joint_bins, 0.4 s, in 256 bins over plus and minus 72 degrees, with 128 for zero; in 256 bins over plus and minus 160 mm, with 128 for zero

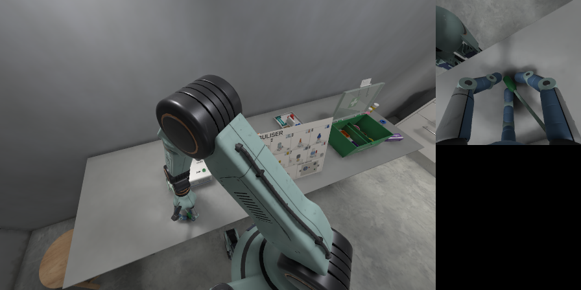R joints -43 41 118 22 38 -16, 174 297 22, -45 0 -89, 68 64 -35, 27, tips 0 -22 147, 19 11 147, -18 11 146. Torso joints 290. Base. Camera 42 196 730, 56 -11 -82, -20 -98 0

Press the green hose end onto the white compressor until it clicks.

128 127 128 128 128 128 57 128 128 128 128 128 128 127 128 128 128 128 128 128
